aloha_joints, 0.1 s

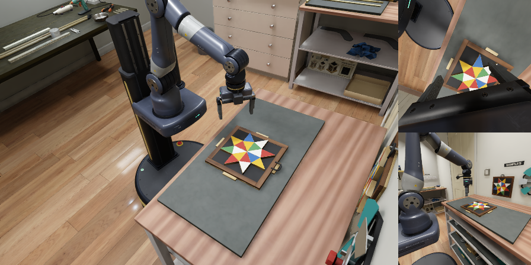R joints -9 20 92 0 68 44, 451 66 160, 0 0 -100, 56 83 0, 110. Torso joints 434. Base. Camera 998 -530 845, -58 43 -69, 67 74 -10
[-0.164, 0.355, 1.612, 0.004, 1.178, 0.761, 1.00, 0.434, 0.000, 0.000, 0.000]

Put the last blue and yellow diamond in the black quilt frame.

done
